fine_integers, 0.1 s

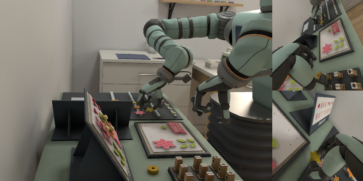R 455 24 839, 0 0 -100, 100 9 0, 12, tips 14 21 90, 15 54 92, 5 37 56. L 398 360 934, 0 0 -100, -47 88 0, 25, tips 13 -13 91, 13 -65 92, 6 -36 63. Base. Camera 658 920 1152, -17 -95 -26, -99 16 5
45546,2382,83880,-21165,-23155,-14,1202,1436,2076,9043,1456,5399,9181,526,3677,5639,39751,36009,93416,-7686,30450,-10,2548,1295,-1267,9095,1328,-6539,9155,559,-3613,6252,0,0,0

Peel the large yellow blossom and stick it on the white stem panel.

44676,6835,83918,-21466,-22877,9,886,1420,2240,8908,1557,5047,9027,528,3676,5650,39762,35990,93477,-7684,30440,-3,2557,1291,-1275,9095,1331,-6544,9151,560,-3614,6263,-9,-12,0
